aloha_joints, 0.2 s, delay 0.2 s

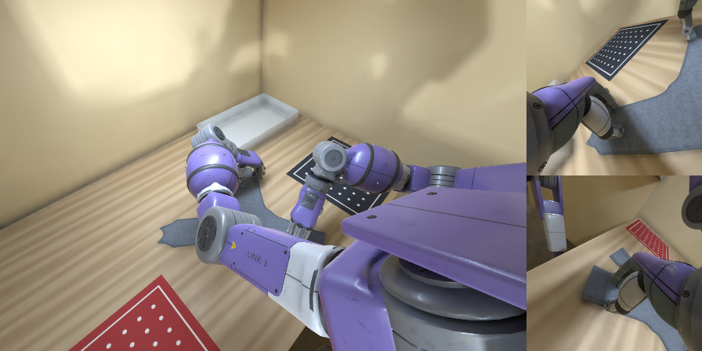R joints 62 10 -58 93 70 -88 -62, 345 92 19, 0 -1 -100, -59 81 -1, 35, tips 15 22 124, 21 72 125, 4 72 125, -12 72 122. L joints 72 24 -31 56 75 -82 -76, 576 166 19, 0 -1 -100, -11 99 -1, 35, tips 15 -22 124, 21 -71 125, 4 -72 126, -12 -72 122. Torso joints 440. Base. Camera 80 335 596, 63 -27 -72, -38 -93 2
[1.254, 0.415, -0.549, 0.971, 1.302, -1.436, -1.320, 0.36, 0.015, -0.022, 0.124, 0.021, -0.071, 0.125, 0.004, -0.072, 0.126, -0.012, -0.072, 0.122, 1.081, 0.170, -1.009, 1.627, 1.215, -1.538, -1.079, 0.36, 0.015, 0.022, 0.124, 0.021, 0.072, 0.125, 0.004, 0.072, 0.125, -0.012, 0.072, 0.122, 0.440, 0.000, 0.000, 0.000]

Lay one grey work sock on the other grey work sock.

[1.253, 0.413, -0.549, 0.963, 1.301, -1.433, -1.326, 0.22, 0.015, -0.028, 0.124, 0.021, -0.064, 0.125, 0.004, -0.062, 0.125, -0.012, -0.063, 0.122, 1.079, 0.169, -1.010, 1.624, 1.214, -1.535, -1.081, 0.20, 0.015, 0.030, 0.124, 0.021, 0.063, 0.125, 0.004, 0.063, 0.125, -0.012, 0.063, 0.122, 0.440, 0.000, 0.000, 0.000]
